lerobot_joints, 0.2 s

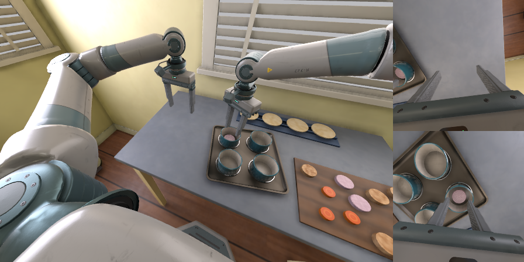R joints 113 4 -111 94 -68 71 -70, 552 75 89, 0 0 -100, 47 88 0, 51. L joints 94 57 -80 112 97 -101 56, 544 329 127, 0 0 -100, 0 100 0, 103. Torso joints 638. Base. Camera 127 38 503, 61 31 -73, 45 -89 0
{"right_j1.pos": 112.7, "right_j2.pos": 4.4, "right_j3.pos": -110.7, "right_j4.pos": 94.2, "right_j5.pos": -68.0, "right_j6.pos": 70.9, "right_j7.pos": -70.1, "right_grip.pos": 40, "left_j1.pos": 94.3, "left_j2.pos": 57.4, "left_j3.pos": -80.4, "left_j4.pos": 112.5, "left_j5.pos": 97.0, "left_j6.pos": -100.9, "left_j7.pos": 56.0, "left_grip.pos": 80, "t1.pos": 638.4, "forward.pos": 0.0, "left.pos": 0.0, "turn_left.pos": 0.0}

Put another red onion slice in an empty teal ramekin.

{"right_j1.pos": 116.8, "right_j2.pos": 9.4, "right_j3.pos": -109.4, "right_j4.pos": 97.0, "right_j5.pos": -64.7, "right_j6.pos": 73.7, "right_j7.pos": -72.6, "right_grip.pos": 48, "left_j1.pos": 94.4, "left_j2.pos": 57.3, "left_j3.pos": -80.4, "left_j4.pos": 112.4, "left_j5.pos": 97.1, "left_j6.pos": -101.0, "left_j7.pos": 56.0, "left_grip.pos": 80, "t1.pos": 637.5, "forward.pos": 0.0, "left.pos": 0.0, "turn_left.pos": 0.0}
